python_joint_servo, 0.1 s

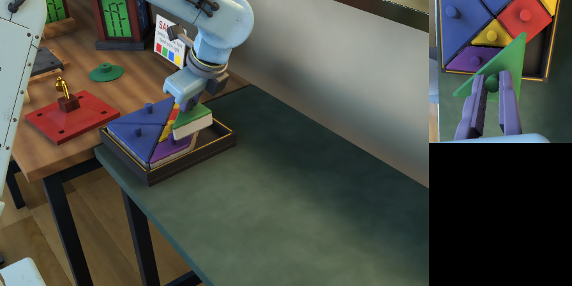R joints -34 34 -24 97 26 74 39, 533 238 126, -13 43 -89, 96 30 0, 15. Torso joints 399. Camera 134 -497 600, 42 71 -56, 83 -55 -8
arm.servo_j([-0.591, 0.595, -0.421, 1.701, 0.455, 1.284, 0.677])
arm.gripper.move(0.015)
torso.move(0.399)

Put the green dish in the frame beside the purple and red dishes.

arm.servo_j([-0.573, 0.666, -0.410, 1.575, 0.436, 1.338, 0.702])
arm.gripper.move(0.000)
